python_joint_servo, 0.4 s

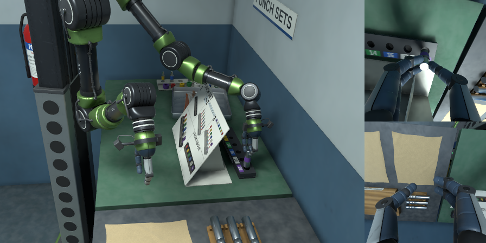R joints 44 -7 138 -15 -94 -162, 307 -479 1097, 0 0 -100, -37 93 0, 34, tips 0 -26 146, 12 25 147, -12 25 147. L joints -23 40 43 34 -59 119, 661 -89 936, 0 0 -100, 30 -95 0, 9, tips 0 14 145, 12 -12 146, -12 -13 146. Torso joints 759. Base. Camera 453 -1310 1798, -5 85 -52, 100 8 4
right.servo_j([0.769, -0.120, 2.412, -0.268, -1.633, -2.830])
right.gripper.move(0.034)
right.move_thumb(0.000, -0.026, 0.146)
right.move_index(0.012, 0.025, 0.147)
right.move_middle(-0.012, 0.025, 0.147)
left.servo_j([-0.409, 0.706, 0.745, 0.600, -1.037, 2.078])
left.gripper.move(0.009)
left.move_thumb(0.000, 0.014, 0.145)
left.move_index(0.012, -0.012, 0.146)
left.move_middle(-0.012, -0.013, 0.146)
torso.move(0.759)
base.move(0.000, 0.000, 0.000)

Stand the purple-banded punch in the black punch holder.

right.move_middle(-0.012, 0.026, 0.147)
left.servo_j([-0.406, 0.721, 0.699, 0.617, -1.010, 2.053])
left.gripper.move(0.000)
left.move_thumb(0.000, -0.001, 0.139)
left.move_index(0.012, -0.001, 0.141)
left.move_middle(-0.012, 0.001, 0.140)
